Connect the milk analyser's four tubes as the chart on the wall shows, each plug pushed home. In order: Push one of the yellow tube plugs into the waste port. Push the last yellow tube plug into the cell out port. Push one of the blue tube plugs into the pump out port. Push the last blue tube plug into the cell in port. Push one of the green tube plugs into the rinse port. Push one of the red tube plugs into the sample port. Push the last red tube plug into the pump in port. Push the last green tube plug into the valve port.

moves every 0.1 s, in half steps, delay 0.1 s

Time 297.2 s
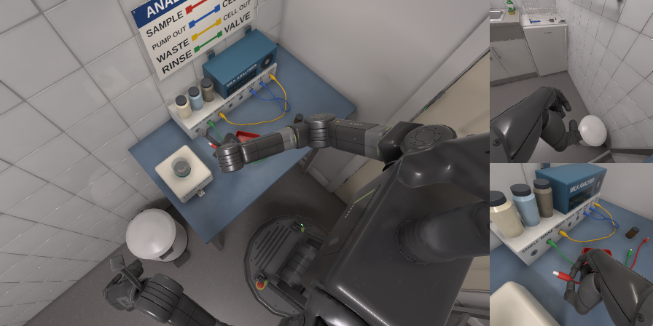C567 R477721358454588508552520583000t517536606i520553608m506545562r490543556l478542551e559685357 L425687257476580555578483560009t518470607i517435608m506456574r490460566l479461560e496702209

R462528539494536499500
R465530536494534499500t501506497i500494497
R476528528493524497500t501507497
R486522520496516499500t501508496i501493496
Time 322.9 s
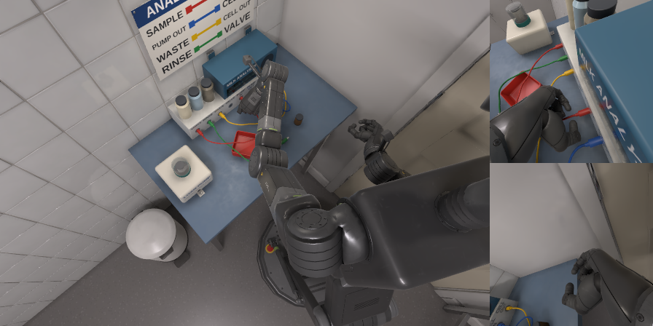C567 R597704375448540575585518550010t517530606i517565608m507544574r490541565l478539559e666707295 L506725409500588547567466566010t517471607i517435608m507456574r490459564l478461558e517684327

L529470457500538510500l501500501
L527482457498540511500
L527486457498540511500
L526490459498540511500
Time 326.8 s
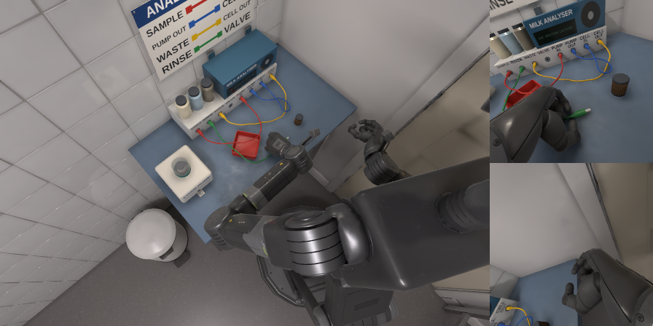C567 R597704375448540576585518549010t517530606i517565608m507544574r490541565l478539559e666707295 L537737371522593528574503432010t518471606i517435608m507456574r490459566l479461560e487695285

hold
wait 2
L500504502500500500500t500498501i501503500
Lt500496501i501505500
L500504502i501505500
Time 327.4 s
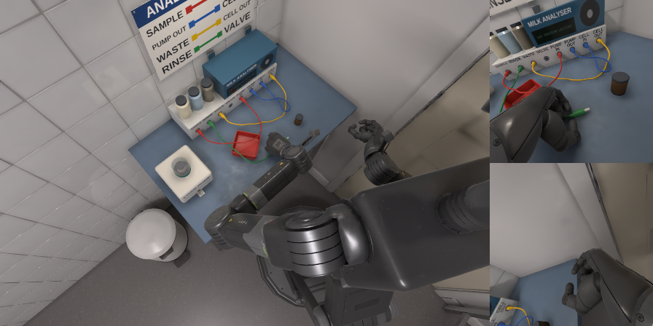C567 R597704375448540576585518550010t517530606i517565608m507544574r490541565l478539559e666706295 L537737371522593528573503432009t518470606i518436608m507456574r490459566l479461560e487695285

Li500505500
Lt499498500i500505500
L498502502i500505500
L495490503500496500500t499498501i500505500
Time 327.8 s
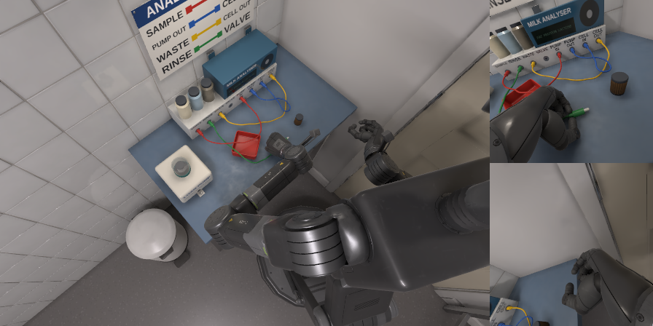C567 R597704375448540576585518550010t517530606i517565608m507544574r490541565l478539559e666706295 L537737371522593528573503432001t518466606i518442608m507456574r490459566l479461560e488695285

L491472504500492498500t500497501i501505500
L486442509501486496500t500498499i500503498m500500499
L481418515501478494500t501495496i501504496m500500497r500500497l500500497
L476408522502468491500t501496497i501503497e510494537
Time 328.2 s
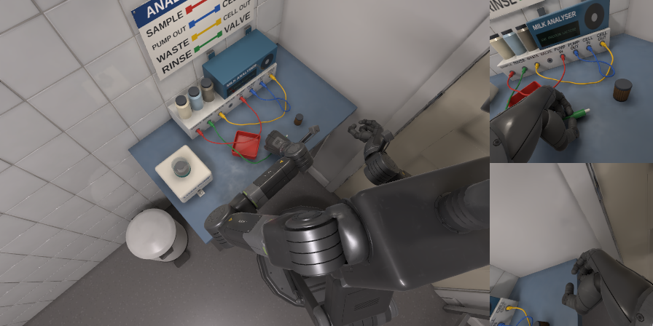C567 R597704375448540576585518550010t517530606i517565608m507544574r490541565l478539559e666706295 L536732372522593530577503436000t518465607i519446609m507456574r490459566l479461560e488695286

L475414526500462490500t500494497i501505497m500500497e516496546
L472434529500460490500i501506498m500500497r500500497l500500498
L472456531498460490500t500493497i501507497m500500497l501500498
L472476531498460492500t501496498i501504498m500500497r500500497l501499498
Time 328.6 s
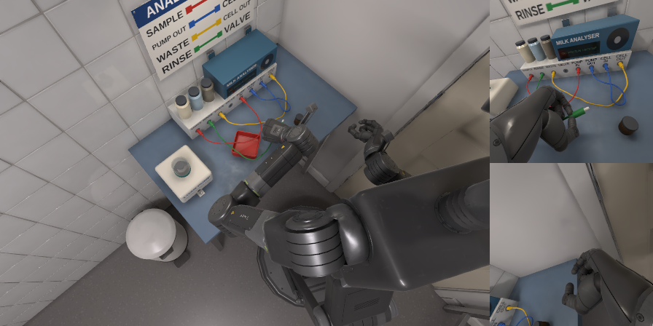C567 R597704375448540576585518550010t517530606i517565608m507544574r490541565l478539559e666706295 L531716376520591535589497455000t517464606i519447607m507456570r490459562l479460556e491694294

L472488529498460492500t501495498i501504498m500500497r500500497l500499498
L469496527500458492500m500500497l500500498
L467500526500458492500m500500497r500499497l500500498
L466504524500460492500e522498526
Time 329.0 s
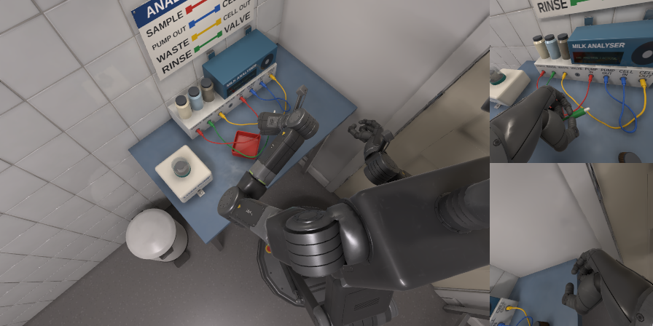C567 R597704375448540576585518549010t517530606i517565608m507544574r490541565l478539559e666706295 L525713382516591539598491481000t518464606i519447608m507456566r490459559l479460554e497695300

L466506520500460492500m500499498l500499498
L466508520500460492500
L465510518500458492500r499499499
L463514518500460492500
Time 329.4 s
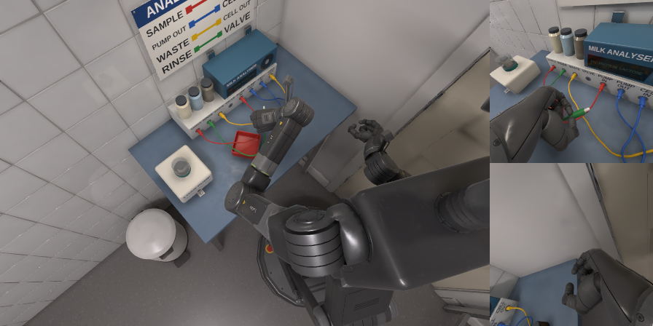C567 R597704375448540575585518549010t517530606i517565608m507544574r490541565l478539559e666706295 L518714386510590543599485508000t518464606i519447608m507455564r491459557l479459551e502695305

L463516517502460491500
L463518518502460491500
L463520518502458491500
L464524520500460492500e516490525
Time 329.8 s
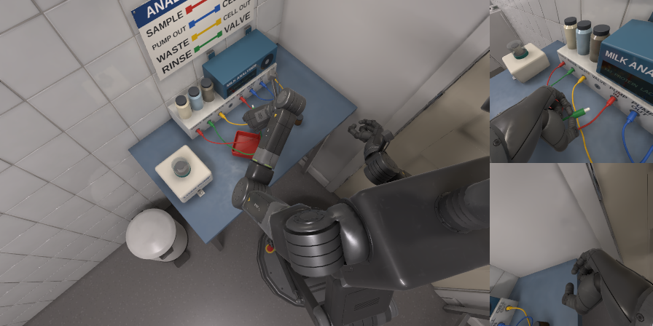C567 R597704375448540575585518549010t517530606i517565608m507544574r490541565l478539559e666706295 L511717390503589545592479535000t518464606i519447608m507455564r490458556l478459551e507695308

L462530521500460492500
L462536523498462492500
L466542524498466490500
L476538520496474493500i501505497m500500499r500499499l500499500
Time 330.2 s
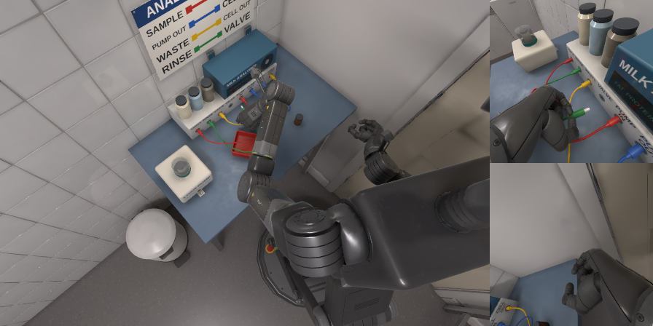C567 R597704375448540575585518549010t517530606i517565608m507544574r490541565l478539559e666707295 L503723394496589545578475558000t518464606i519447608m507455564r490458556l478459551e510693313

L483530516497484495500t501493497i501506497
L492516508t501492496i501507496
Lt500495498i500505498
hold
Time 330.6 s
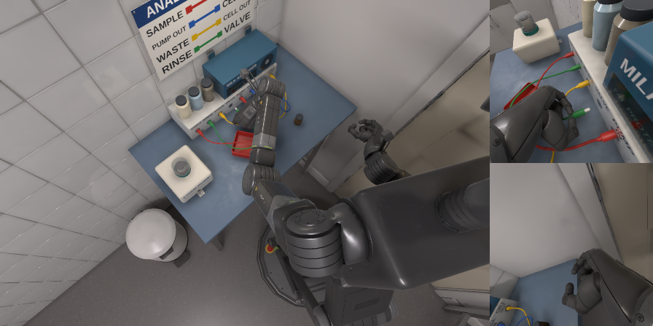C567 R597704375448540575585518549010t517530606i517565608m507544574r490541565l478539559e666707295 L499730397494591542568473568000t518464606i520447608m507455563r490457556l478458551e513691318

hold
L500498498500498500500
L498498500
L491500506498498498500
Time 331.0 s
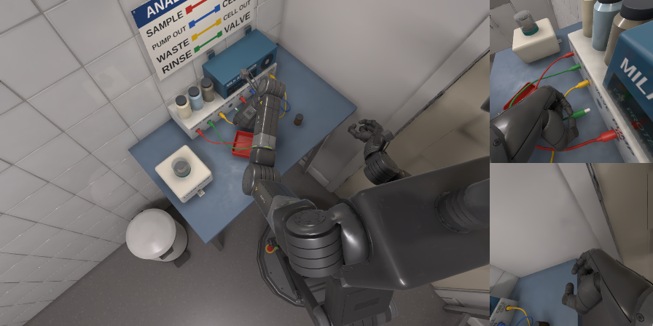C567 R597704375448540575585518550010t517530606i517565608m507544574r490541565l478539559e666706295 L499730397494590542568473568000t517464607i519447608m507455563r490457556l478458551e513691318

L484500512496496499500
L483500514495494497500
L485500514
L488500511
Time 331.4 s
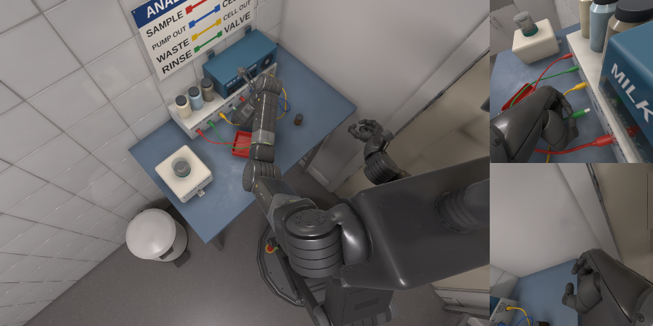C567 R597704375448540575585518549010t517530606i517565608m507544574r490541565l478539559e666706295 L497730399494592540566474570000t517464607i519447608m507455563r490457556l478458551e513688321

L490498508
L491498506
L493496506
L493494508
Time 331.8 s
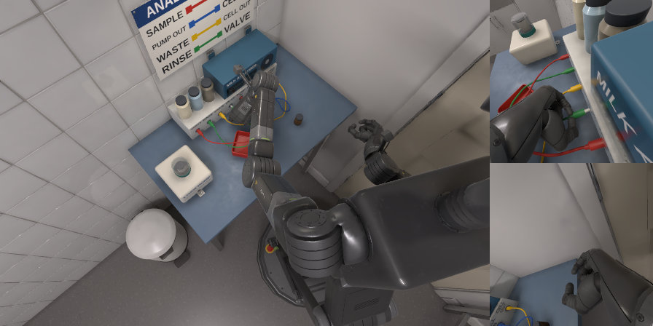C567 R597704375448540575585518550010t517530606i517565608m507544574r490541565l478539559e666706295 L495730401494592539566474571000t517464607i519447608m507455563r490457556l478458551e513686323

L493490508
Lt502493497i501506496
L495492505t502492496i502508495
Lt503491496
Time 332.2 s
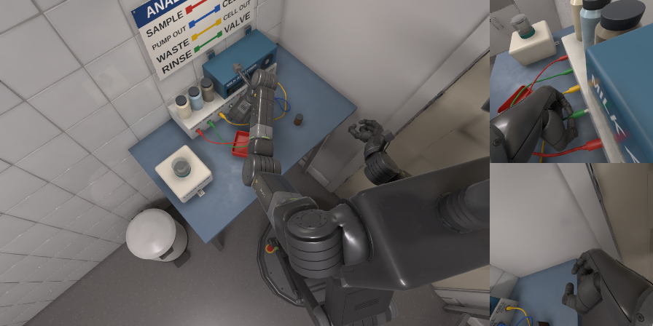C567 R597704375448540576585518550010t517530606i517565608m507544574r490541565l478539559e666706295 L494730402494592539566474571000t516464606i519447609m507455563r490457556l478458551e513686323

Lt503490495i502510494
Lt502490495i500511493
Li500512492
hold
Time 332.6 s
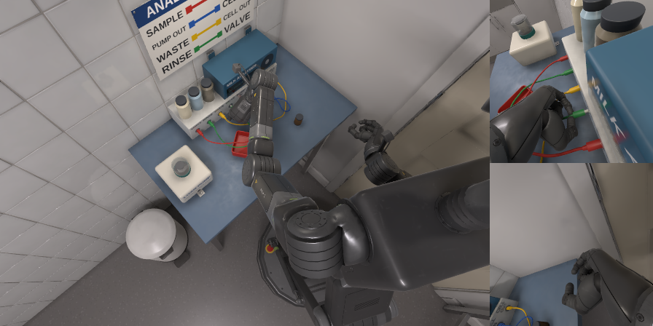C567 R597704375448540576585518550010t517530606i517565608m507544574r490541565l478539559e666706295 L494729402494592539565474571000t516462606i519447609m507455563r490457556l478458551e513685324

L495496507t503487493i502515490
L492494510t503486492i502515489
L491492514
L487492517i503516489
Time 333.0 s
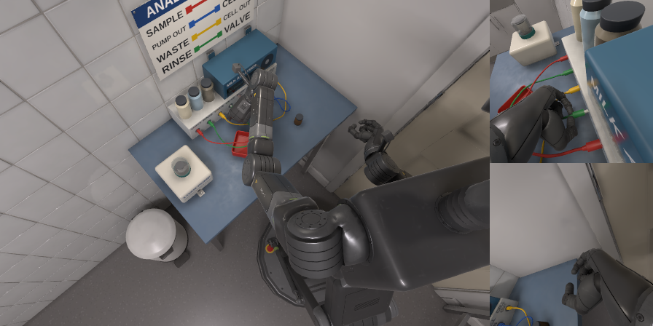C567 R597704375448540576585518550010t517530606i517565608m507544574r490541565l478539559e666706295 L494729402494592539565474571000t516462605i520446609m507455563r490457556l478458551e513685324

L489494515
hold
hold
L490494512
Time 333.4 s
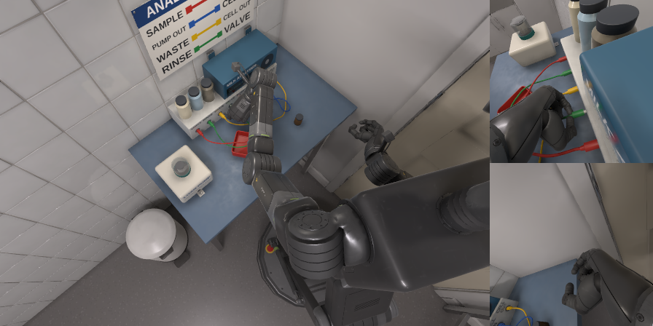C567 R597704375448539576585518550010t517530606i517565608m507544574r490541565l478539559e666706295 L493729402494592539565474571000t515461605i519446609m507455563r490457556l478458551e513684325

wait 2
L487494517
L486494520
L484494522
L483492524
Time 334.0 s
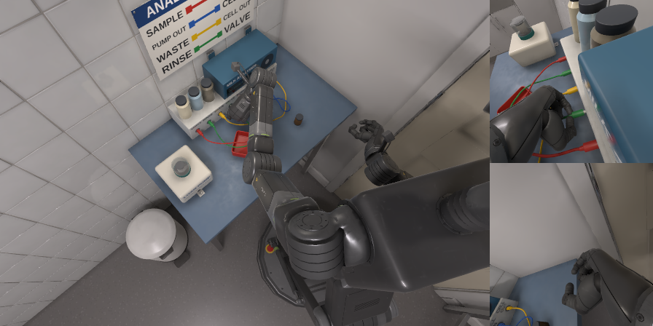C567 R597704375448539576585518550010t517530606i517565608m507544574r490541565l478539559e666707295 L493729403494592539565474571000t514461605i519446609m507455563r490457556l478458551e513684325

L483492524
L486494520500500500500
hold
hold
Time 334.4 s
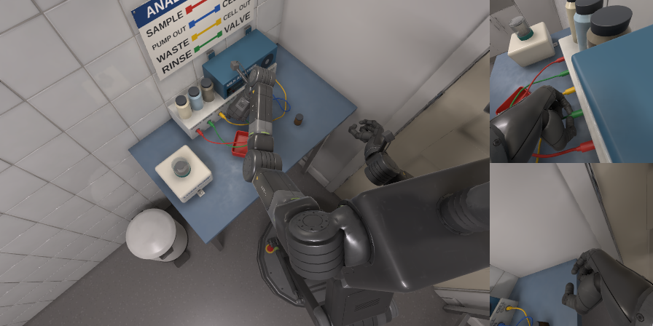C567 R597704375448539576585518550010t517530606i517565608m507544574r490541565l478539559e666707295 L493729404494592538565474572000t514461605i519446609m507455563r490457556l478458551e513683326

hold
L492494512
L497496505
L500498500
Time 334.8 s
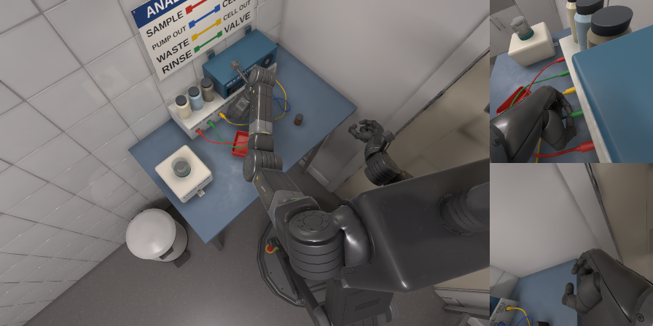C567 R597704375448540576585518550010t517530606i517565608m507544574r490541565l478539559e666707295 L493729403494592538565474572000t515461605i519446609m507455563r490457556l478458551e513683326

L505500495
L505500495
hold
hold
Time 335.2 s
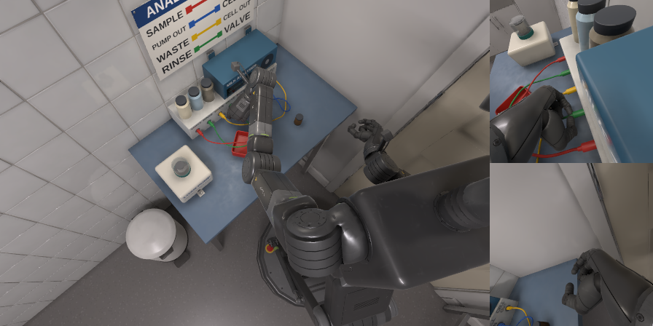C567 R596704375448540575585518549010t517530606i517565608m507544574r490541565l478539559e666706295 L493729403494592539565474571000t516462605i519447609m507455563r490457556l478458551e513684325

Li503515490
L502500498t503493496i502508493m500500502r500501502l500501501
Lt502504500i500494497m500501508r500501503l501503503
Lt501513503i498485499m499500508r500502508l501502505
Lt500514502i497483500m499500506r500501505
L500496498502500502500t500512501i498488501m500500505l500501503
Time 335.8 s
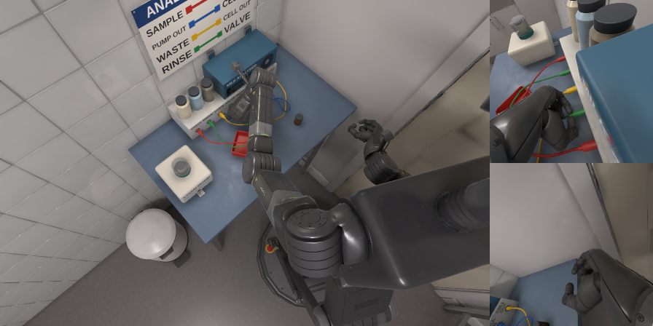C567 R597704375448540575585518549010t517530606i517565608m507544574r490541565l478539559e666706295 L493729403494592539565474571002t517466605i519441606m507456569r490459559l479460554e513684325

L505486495507502503500t499504499i499496500m500501504r500500502l500500502
L511472485511504504500r500500502
L522456470518510506500t500499500r500500502l500500502e481538451
L534444458527516510500r500500502e475546432
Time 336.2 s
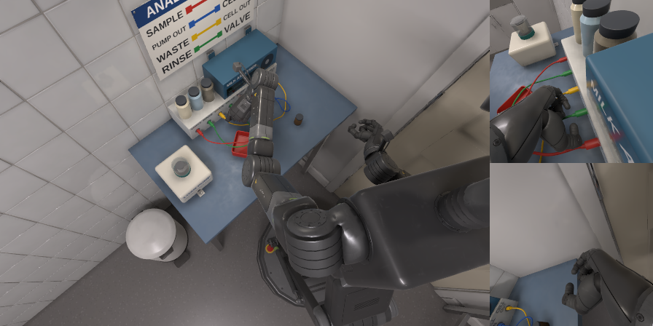C567 R597704375448540575585518549010t517530606i517565608m507544574r490541565l478539559e666706295 L494727402493590542566472569018t517476606i517430607m506456574r490459564l478461557e512687322

L547442444531522510500
L552446437533524509500r500501501l501500501
L555450434532528507500
L557456432532530505500
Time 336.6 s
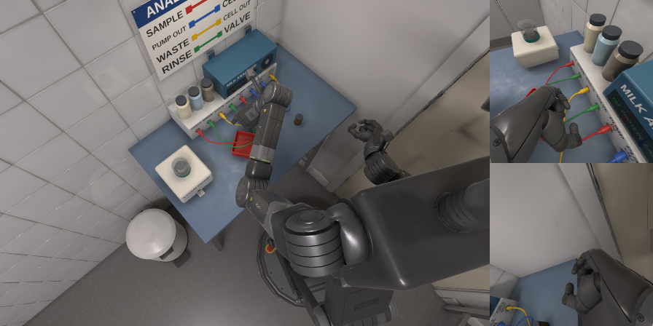C567 R597704375448540575585518550010t517530606i517565608m507544574r490541565l478539559e666706295 L502716393495580560576465554017t517476606i517430607m506457574r490459566l478461559e508696307

L558458430531530501500e476530411
L557464432529528500500e475522413
L547470444524524497500
L534480462518518498500
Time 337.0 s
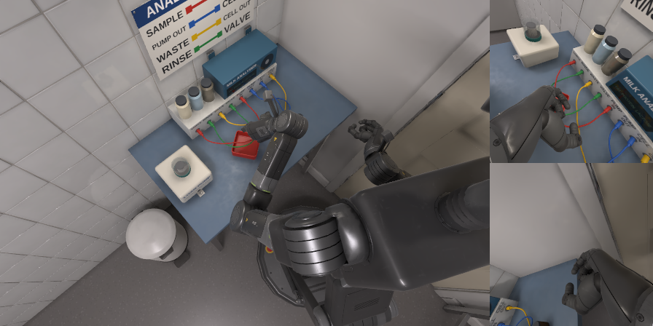C567 R597704375448540575585518550010t517530606i517565608m507544574r490541565l478539559e666707295 L514707380506566575585458530017t517476606i517430607m506457574r490460566l479461559e504702290

L518488482510510498500
L507496494
hold
hold
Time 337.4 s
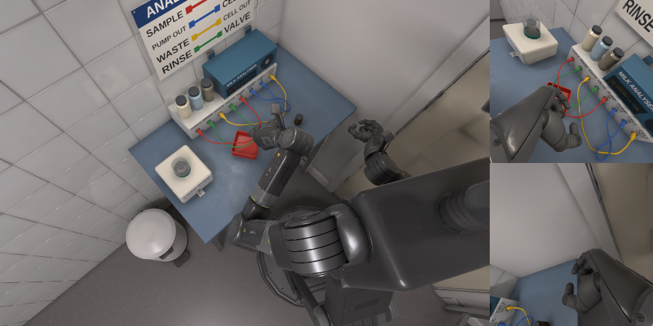C567 R597704375448540576585518550010t517530606i517565608m507544574r490541565l478539559e666706295 L519704374514559579587454519017t517476606i517430607m506457574r490460566l479461559e502704283

hold
hold
hold
L498502502
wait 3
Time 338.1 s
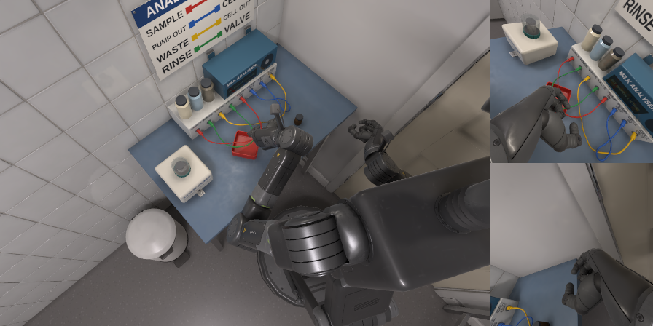C567 R597704375448540576585518550010t517530606i517565608m507544574r490541565l478539559e666706295 L518705375514559579587454519017t517476606i517430607m506457574r490460566l479461559e502704283

L500498500
hold
hold
hold
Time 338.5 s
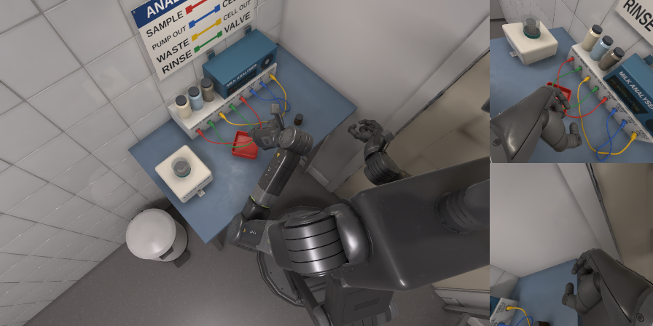C567 R597704375448540576585518550010t517530606i517565608m507544574r490541565l478539559e666706295 L518705374514559579587454519017t517476606i517430607m506457574r490460566l479461559e502704282

hold
hold
hold
hold
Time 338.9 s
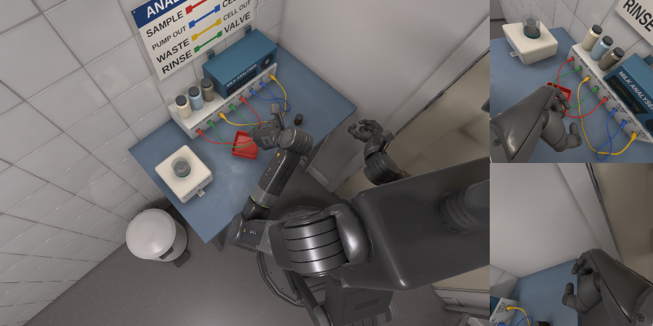C567 R597704375448540576585518550010t517530606i517565608m507544574r490541565l478539559e666706295 L518705374514559579587454519017t517476606i517430607m506457574r490460566l479461559e502704282

done
